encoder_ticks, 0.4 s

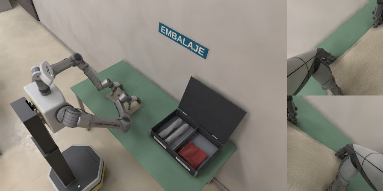R joints 50 35 -75 87 20 -63 78, 706 -126 15, 2 -5 -100, 100 1 2, 104, tips 9 -12 132, 25 112 134, 6 112 135, -12 109 132. L joints 75 35 -115 89 27 -50 112, 702 111 13, 2 5 -100, -100 -1 -2, 104, tips 8 15 131, 25 -111 135, 7 -112 135, -11 -109 131. Torso joints 793. Base. Camera -143 -1110 1603, 47 47 -75, 72 -69 2
2614,2444,1195,3042,2270,1335,2931,104,9,-12,132,25,112,134,6,112,135,-12,109,132,2906,2447,741,3060,2355,1475,3322,104,8,15,131,25,-111,135,7,-112,135,-11,-109,131,793,0,0,2048

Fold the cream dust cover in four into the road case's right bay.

2618,2442,1196,3036,2277,1336,2926,104,8,-9,132,25,111,134,7,113,135,-11,109,132,2904,2446,741,3056,2352,1477,3322,94,8,-1,136,25,-102,138,6,-106,136,-11,-104,131,793,0,0,2048
